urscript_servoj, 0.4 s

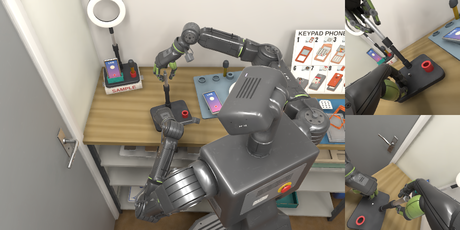R joints 91 16 -75 69 95 -69 -17, 562 27 216, 0 0 -100, 36 93 0, 19, tips 15 30 124, 24 64 125, 7 64 125, -10 40 65, -22 39 59. L joints 19 18 -37 120 -4 -78 36, 482 79 32, 30 -4 -95, -95 13 -30, 1, tips 14 -40 123, 24 -56 125, 6 -56 125, -10 -40 66, -22 -39 60. Torso joints 454. Base. Camera -313 385 1148, 57 -24 -78, -45 -89 -5
servoj([1.5811, 0.2795, -1.3086, 1.2056, 1.6652, -1.2034, -0.3000]) # right
rq_move(205) # right
set_thumb([0.015, 0.030, 0.124]) # right
set_index([0.024, 0.064, 0.125]) # right
set_middle([0.007, 0.064, 0.125]) # right
set_ring([-0.010, 0.040, 0.065]) # right
set_little([-0.022, 0.039, 0.059]) # right
servoj([0.3302, 0.3175, -0.6482, 2.1011, -0.0622, -1.3635, 0.6270]) # left
rq_move(251) # left
set_thumb([0.014, -0.040, 0.123]) # left
set_index([0.024, -0.056, 0.125]) # left
set_middle([0.006, -0.056, 0.125]) # left
set_ring([-0.010, -0.040, 0.066]) # left
set_little([-0.022, -0.039, 0.060]) # left
set_torso([0.454])
set_base([0.000, 0.000, 0.0000])

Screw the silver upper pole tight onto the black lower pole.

servoj([1.5725, 0.0955, -1.1978, 0.7764, 1.8649, -1.5035, -1.0310]) # right
rq_move(221) # right
set_thumb([0.015, 0.035, 0.124]) # right
set_index([0.023, 0.060, 0.125]) # right
set_middle([0.007, 0.063, 0.125]) # right
set_ring([-0.010, 0.040, 0.066]) # right
servoj([0.3143, 0.3198, -0.6574, 2.0713, -0.0706, -1.3412, 0.6324]) # left
rq_move(188) # left
set_thumb([0.015, -0.016, 0.127]) # left
set_little([-0.021, -0.039, 0.060]) # left
set_base([0.000, 0.000, -0.0004])
